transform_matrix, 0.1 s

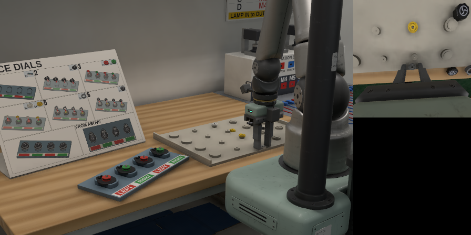R 315 -115 21, 0 0 -100, 0 -100 0, 32. Base. Camera -608 863 507, 77 -56 -29, -59 -81 0
matrix: 1.000 -0.003 0.002 0.315 -0.003 -1.000 0.002 -0.115 0.002 -0.002 -1.000 0.021; gripper: 0.032
base: 0.000 0.000 0.000

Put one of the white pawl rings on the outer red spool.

matrix: 1.000 -0.003 0.003 0.315 -0.003 -1.000 0.002 -0.115 0.003 -0.002 -1.000 0.021; gripper: 0.011
